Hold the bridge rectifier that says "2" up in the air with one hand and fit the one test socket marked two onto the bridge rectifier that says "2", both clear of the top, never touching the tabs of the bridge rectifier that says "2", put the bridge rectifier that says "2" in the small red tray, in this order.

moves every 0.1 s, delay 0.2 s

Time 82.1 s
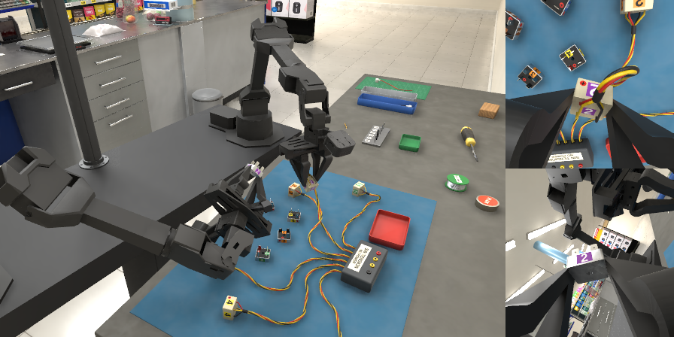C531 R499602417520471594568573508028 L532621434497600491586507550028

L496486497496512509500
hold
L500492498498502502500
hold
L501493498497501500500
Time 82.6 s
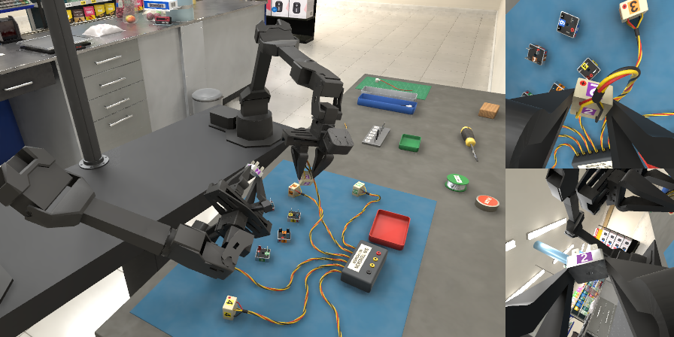C531 R499602417520471594568573508028 L530618434480597491593522530028

R497472501 L499490498496506503500
R498473500 L497487498494512507500
L493483498490521512500
L491479498486528517500
L489476498480534520500
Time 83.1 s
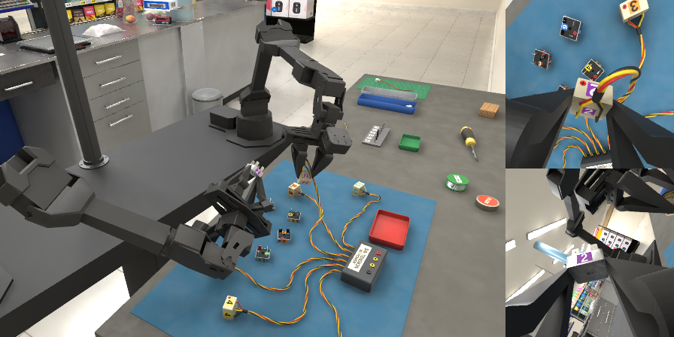C531 R499602417520471594568573508028 L529617434475596490594527521028

L487473498474537523500
L487473499469536524500
L486472500464534524500
L486465500459531522500
L485458501453527519500
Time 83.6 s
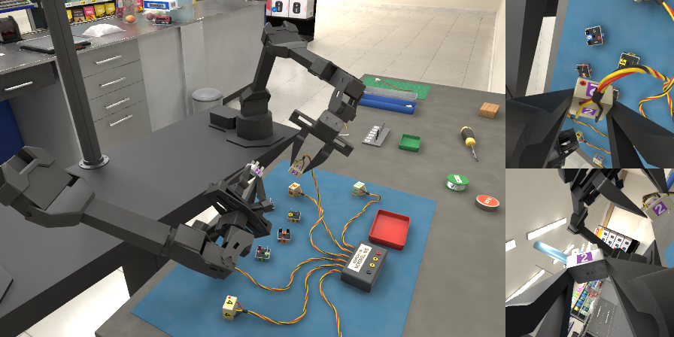C531 R499602417520471594568573508028 L523610434443581483580549465028

L486455500449522517500
R498475501 L486454500446517515500
R502481503500501495500 L487451500444512512500
R506488507500502496500 L487452500443507510500
R509490511499503495500 L488454500443501507500
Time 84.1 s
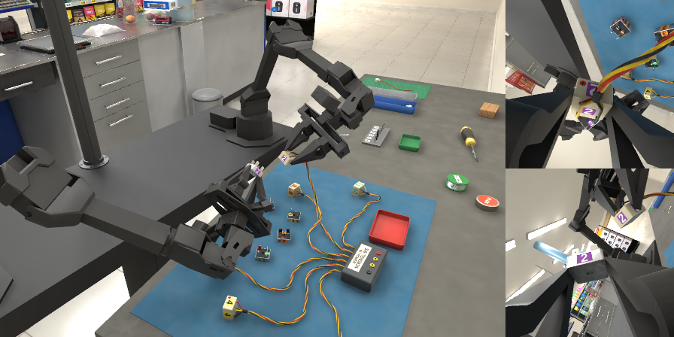C531 R499602417520471594568573508028 L518602433418547468547526416028

R510492514499504494500 L488458499446497505500
R510494512498503495500 L487473492457494504500
R509492510499503495500 L485489486469494504500
L484495484481495502500
L485497485489498501500
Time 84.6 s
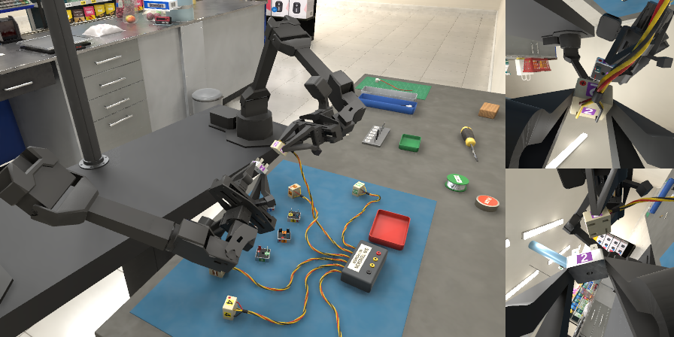C531 R502603421522473594571571504028 L514594431414512450546471416028

L490499489495499501500
hold
hold
hold
R501486500 L498493497
